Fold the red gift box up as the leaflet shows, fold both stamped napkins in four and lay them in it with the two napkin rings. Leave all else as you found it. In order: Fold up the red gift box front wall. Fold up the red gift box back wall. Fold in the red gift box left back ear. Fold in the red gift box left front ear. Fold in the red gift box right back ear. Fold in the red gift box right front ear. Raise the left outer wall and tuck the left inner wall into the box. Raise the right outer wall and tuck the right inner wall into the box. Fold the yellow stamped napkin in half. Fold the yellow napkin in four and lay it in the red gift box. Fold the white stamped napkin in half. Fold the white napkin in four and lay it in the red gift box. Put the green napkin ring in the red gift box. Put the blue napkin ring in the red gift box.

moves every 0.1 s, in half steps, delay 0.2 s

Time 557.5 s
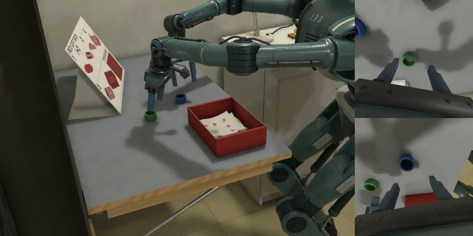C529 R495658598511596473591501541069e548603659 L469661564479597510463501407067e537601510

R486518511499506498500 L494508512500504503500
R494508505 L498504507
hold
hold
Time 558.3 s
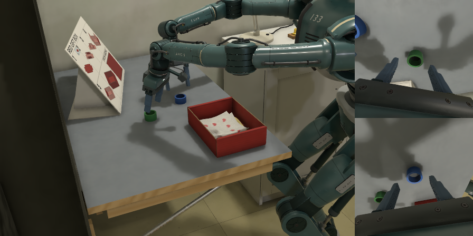C529 R491663602511595471594500535069e548605658 L467664568476597510459500409070e537603514

R504526492500500500496 L490526500500500500497
R505530491 L490530500
R505530491500500500496 L490528500500500500497
R502526490 L494526502
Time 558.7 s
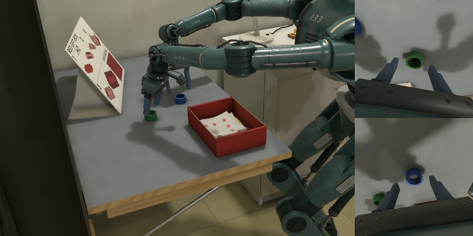C529 R491668600511595471594500535065e547608657 L465668568476597510459500409067e537606517

R502522493 L494522502
R502516496 L496518501
R502510496 L497510503
L498504501
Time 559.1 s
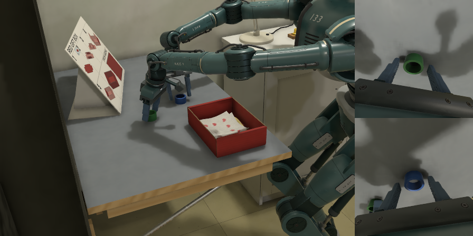C529 R492673599511595471594500535063e547610656 L464674568477597510458500409065e538610520

R500502500 L500502500500500500497
hold
R500500500500500500497 L500500500500500500497
hold
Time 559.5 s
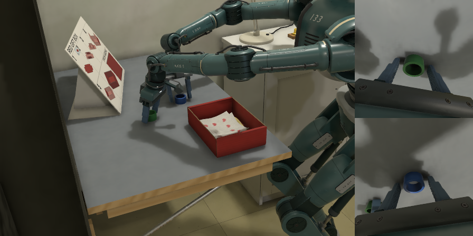C529 R492674598511595471594500535063e547611656 L464675568477597510458500409062e538610521

R500498500500500500497 L500500500500500500497
hold
R500500500500500500497 L500500500500500500497
hold
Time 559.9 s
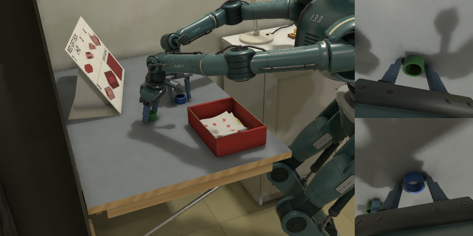C529 R492674598511595471594500535057e547610656 L464675568477597510458500409056e538610521

R500500500500500500497 L500500500500500500497
hold
R500500500500500500497 L500500500500500500497
hold
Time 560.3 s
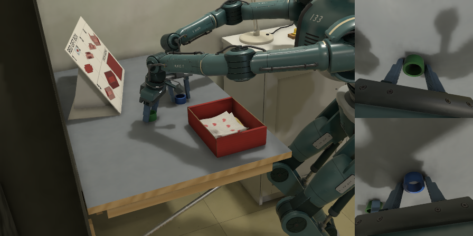C529 R492674598511595471594500535051e547610656 L464675568477597510458500409050e538610521

R500500500500500500497 L500500500500500500497
hold
R500500500500500500497 L500500500500500500497
hold
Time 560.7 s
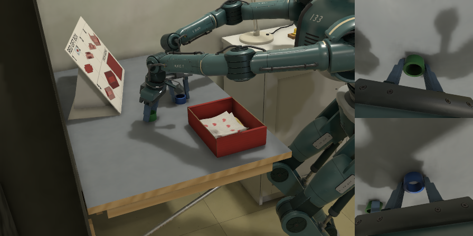C529 R492674598511595471594500535044e547610656 L464675568477597510458500409044e538610521

R500500500500500500497 L500500500500500500497
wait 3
R500496500 L500492497500498500500
R500494500 L500484497500496500500
R500488500 L501472494500492500500
R500486500 L504464492500488500500
R500482500 L507462487500484500500
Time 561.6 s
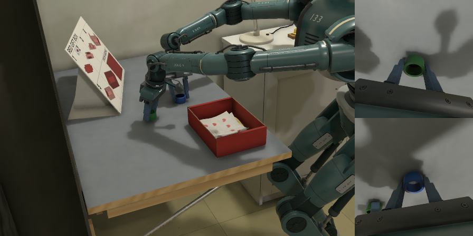C529 R492673598511595471594500535044e547610656 L464673568476597510460500408043e537608519

R500480500 L513466481500480500500
R502480499 L520466474500472500500
R503482497 L525466467500464500500e499458457
R505482496 L528470462500462500500
